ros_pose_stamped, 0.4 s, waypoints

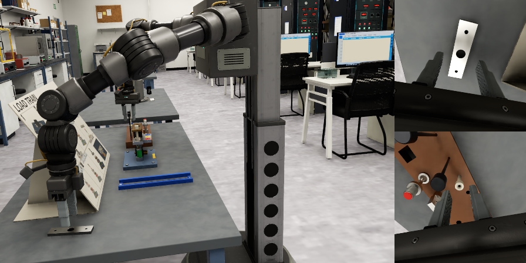R 445 -302 876, 0 0 -100, 97 -24 0, 30. L 577 538 807, 0 1 -100, -11 -99 -1, 55. Base. Camera 351 1436 1242, -13 -96 -25, -99 14 -5
right_pose: {position: {x: 0.4455, y: -0.3016, z: 0.8756}, orientation: {x: 0.786, y: 0.618, z: 0.002, w: 0.001}}
right_gripper: {position: 0.0299}
left_pose: {position: {x: 0.5766, y: 0.5380, z: 0.8067}, orientation: {x: -0.998, y: 0.055, z: -0.002, w: 0.004}}
left_gripper: {position: 0.0546}
base: {forward: 0.0000, left: 0.0000, turn_left: 0.000}

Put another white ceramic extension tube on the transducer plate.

right_pose: {position: {x: 0.4449, y: -0.2996, z: 0.8426}, orientation: {x: 0.786, y: 0.619, z: 0.001, w: 0.001}}
left_pose: {position: {x: 0.5765, y: 0.5383, z: 0.8062}, orientation: {x: -0.998, y: 0.055, z: -0.002, w: 0.004}}
